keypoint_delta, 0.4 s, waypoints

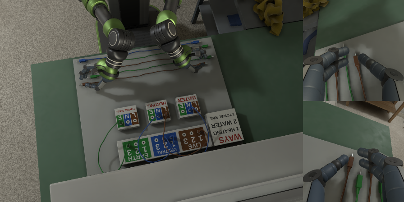R -222 934 357, -79 59 -16, -41 -33 85, 17, tips 0 -18 145, 12 16 146, -12 17 146. L 248 933 453, 79 59 15, -6 32 -95, 16, tips 0 17 145, 12 -16 147, -12 -16 146. Base. Camera 992, 4 96 28, 100 -4 0

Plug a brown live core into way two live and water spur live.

R500530500503502497498499504t500500500i500500500 L502531498499499507498502499t500499500i500500500m500500500 B500500500
